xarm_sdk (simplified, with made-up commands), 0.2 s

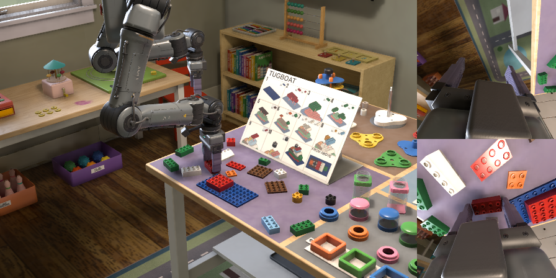R 220 -116 23, 0 0 -100, 23 -97 0, 70. L 233 316 140, 0 0 -100, 0 -100 0, 94. Base. Camera -49 -1820 952, 14 89 -44, 99 -17 -3
right.set_servo_cartesian([220.0, -115.8, 23.4, -179.8, 0.0, 13.2])
right.set_gripper_position(631)
left.set_servo_cartesian([233.1, 315.6, 139.7, -180.0, 0.0, 0.0])
left.set_gripper_position(850)
base.move(0.0, 0.0, 0.0)

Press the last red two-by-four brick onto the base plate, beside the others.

right.set_servo_cartesian([220.5, -116.0, 19.7, -179.9, -0.1, 12.9])
right.set_gripper_position(269)
left.set_servo_cartesian([233.1, 315.4, 139.6, -180.0, 0.0, 0.0])
